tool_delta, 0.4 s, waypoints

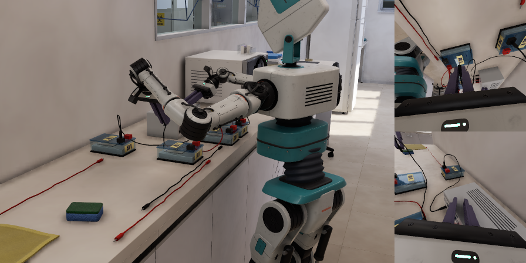R -64 483 2171, -73 50 -46, -53 0 85, 20. L -117 438 1738, 27 81 52, -88 -1 48, 10. Base. Camera 1538, 0 27 96, 100 -1 0

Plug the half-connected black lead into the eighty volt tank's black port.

R500500500 L447412535500452497490
